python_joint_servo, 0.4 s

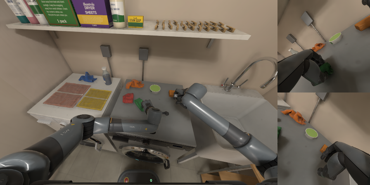R joints 12 55 -25 119 28 -71 49, 559 -273 958, 1 1 -100, 100 -8 0, 28, tips 17 24 124, 26 69 125, 6 69 125, -15 69 121. L joints 49 17 -85 88 -2 -89 107, 548 -66 872, 27 7 -96, -93 -23 -28, 13, tips 18 -36 121, 25 -64 124, 6 -67 124, -14 -65 121. Torso joints 720. Base. Head 0 46. Camera 130 0 1477, 70 0 -72, 0 -100 0
right.servo_j([0.206, 0.960, -0.442, 2.081, 0.489, -1.242, 0.859])
right.gripper.move(0.028)
right.move_thumb(0.017, 0.024, 0.124)
right.move_index(0.026, 0.069, 0.125)
right.move_middle(0.006, 0.069, 0.125)
right.move_ring(-0.015, 0.069, 0.121)
left.servo_j([0.860, 0.290, -1.481, 1.535, -0.035, -1.549, 1.860])
left.gripper.move(0.013)
left.move_thumb(0.018, -0.036, 0.121)
left.move_index(0.025, -0.064, 0.124)
left.move_middle(0.006, -0.067, 0.124)
left.move_ring(-0.014, -0.065, 0.121)
torso.move(0.720)
base.move(0.000, 0.000, 0.000)
head.move(0.001, 0.799)

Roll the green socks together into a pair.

right.servo_j([0.209, 0.959, -0.444, 2.078, 0.489, -1.243, 0.858])
right.move_index(0.025, 0.069, 0.125)
right.move_ring(-0.015, 0.070, 0.121)
left.servo_j([0.860, 0.286, -1.508, 1.505, -0.087, -1.540, 1.891])
left.gripper.move(0.000)
left.move_thumb(0.018, -0.043, 0.119)
left.move_index(0.025, -0.057, 0.123)
left.move_middle(0.006, -0.062, 0.123)
left.move_ring(-0.014, -0.061, 0.120)
